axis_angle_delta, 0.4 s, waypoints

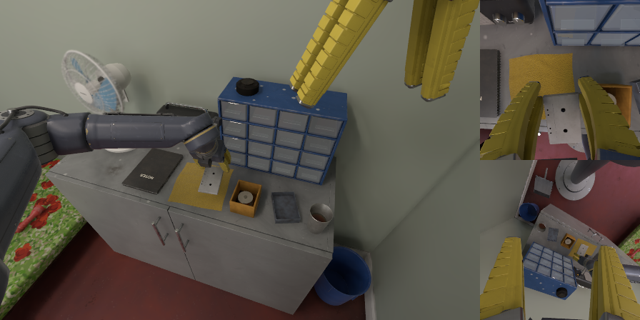R 351 -101 553, 0 0 -100, -22 98 0, 110. L 631 153 121, 43 -3 -90, -7 -100 0, 60. Camera 101 9 687, 70 8 -71, 11 -99 0

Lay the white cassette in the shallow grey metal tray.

right position: 0.0 0.0 0.0
left position: -4.5 -12.0 -0.1; rotation: 0.00 -0.63 0.78 6.2; gripper: 5.1
